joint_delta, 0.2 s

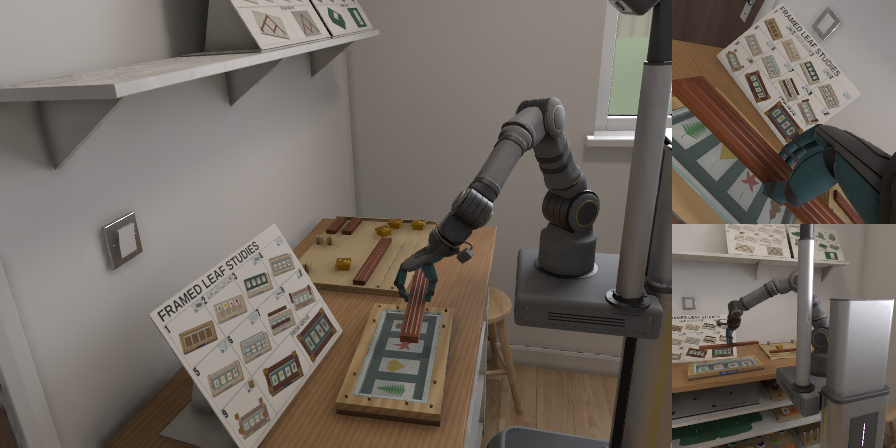R joints -40 21 24 100 -53 50 88, 367 378 146, 0 1 -100, 100 8 0, 28, tips 12 19 104, 17 59 105, 3 60 105. Torso joints 558. Base. Camera 170 1364 702, 32 -88 -36, -95 -32 -7

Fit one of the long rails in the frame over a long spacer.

R431547490538432490635485t502526492i500483495m501490496 B500500500
